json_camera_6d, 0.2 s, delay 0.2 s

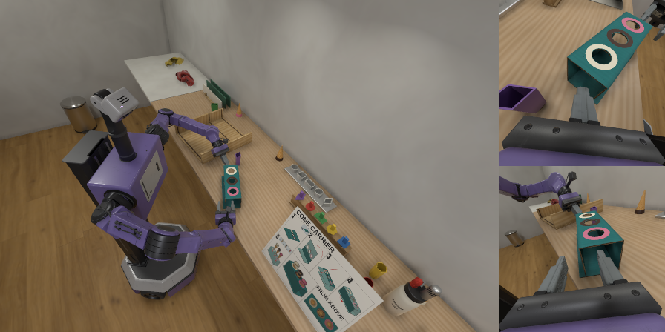R -120 196 1184, -8 -52 85, 100 -2 8, 56. L -133 -5 1398, 42 90 9, -78 41 -48, 0. Base. Camera 1065, 7 -70 -71
{"right": {"position": [-0.120, 0.196, 1.184], "rotation": [0.021, -0.853, -0.521, 0.997, -0.024, 0.079], "gripper": 0.056}, "left": {"position": [-0.133, -0.005, 1.398], "rotation": [0.467, -0.131, -0.875, -0.779, 0.408, -0.477], "gripper": 0.000}, "base": [0.000, 0.000, 0.000]}

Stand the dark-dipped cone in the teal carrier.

{"right": {"position": [-0.121, 0.196, 1.183], "rotation": [0.020, -0.853, -0.521, 0.997, -0.024, 0.079], "gripper": 0.056}, "left": {"position": [-0.133, -0.005, 1.398], "rotation": [0.467, -0.131, -0.874, -0.778, 0.408, -0.477], "gripper": 0.000}, "base": [0.000, 0.000, 0.000]}
